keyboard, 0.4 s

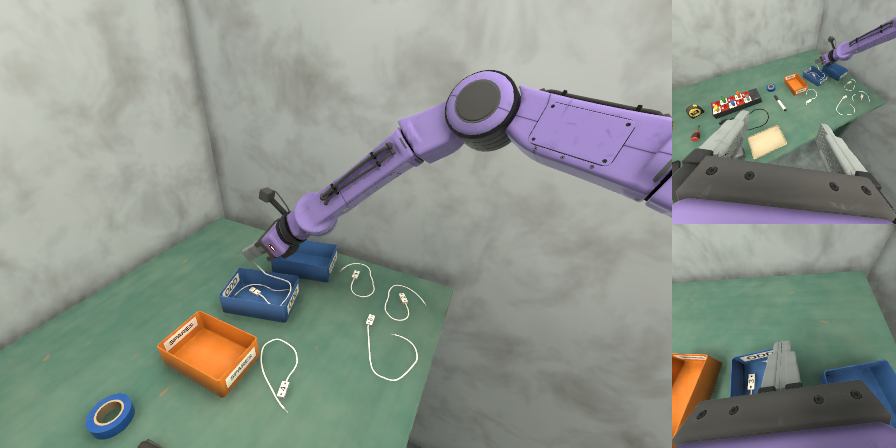R -193 440 612, -76 61 24, 28 -3 96, 0. L 39 138 -57, -53 52 67, 84 19 52, 94. Camera 540, 0 51 86, 100 0 0

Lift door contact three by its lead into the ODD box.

R> d11 f27 s31 k2 q3 l5
